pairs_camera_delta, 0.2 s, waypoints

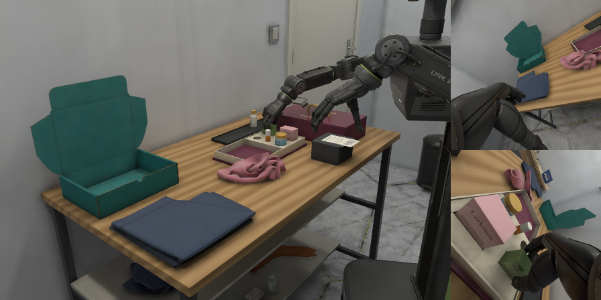R 184 -97 1638, -27 78 56, -66 27 -70, 38, tips 13 14 104, 20 65 106, 5 65 106, -9 34 53, -19 34 48. L 260 -54 912, 3 93 37, 98 5 -20, 81, tips 13 10 103, 18 -89 104, 3 -90 105, -11 -90 102, -24 -88 86. Base. Camera 1376, -3 -93 -36

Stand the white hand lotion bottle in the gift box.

R: position x=+0 y=-6 z=-2 grip=+1 thumb thumb_x=+0 thumb_y=-1 thumb_z=+0 index index_x=+0 index_y=+0 index_z=+0 middle middle_x=+0 middle_y=+0 middle_z=+0 ring ring_x=+0 ring_y=+0 ring_z=+1 little little_x=+1 little_y=+0 little_z=+0 | L: position x=+0 y=+0 z=+0 | base forward=+0 left=+0 turn_left=+0.0
